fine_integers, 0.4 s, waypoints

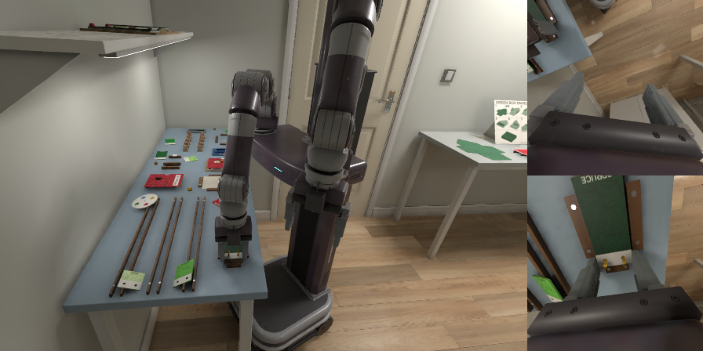R 366 184 25, -1 -1 -100, -91 42 0, 51. L 272 373 220, 1 0 -100, -54 84 0, 94. Base. Camera 612 678 586, -49 -73 -48, -85 53 6
36550,18374,2540,16845,-26385,75,5149,27224,37301,21959,-8909,30054,22,9400,0,0,0

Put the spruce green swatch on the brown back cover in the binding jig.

36537,18362,2143,16837,-26374,80,6249,27218,37299,21960,-8910,30054,19,9400,-17,-10,-1
